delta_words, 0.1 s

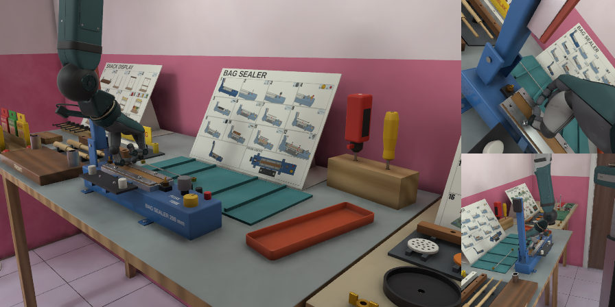R -231 270 887, 6 100 1, 56 -4 83, 0, tips 18 35 105, 18 58 107, 7 44 70. Base. Camera 1138, 0 26 96, 100 1 0

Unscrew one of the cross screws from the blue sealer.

R right 0 tipaway 0 close 1t499508498i502491498m500500500 B500500500
